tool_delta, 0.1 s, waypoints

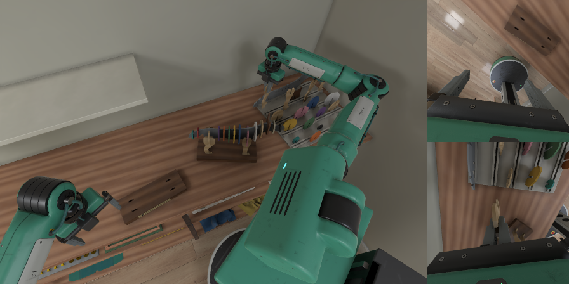R 227 740 783, 1 100 1, 69 0 -73, 5. L -335 614 148, 1 100 0, 62 0 78, 110. Base. Camera 994, -3 83 55, 100 4 0

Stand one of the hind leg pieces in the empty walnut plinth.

R474494483500500481495 L500500500500501500500 B500500501
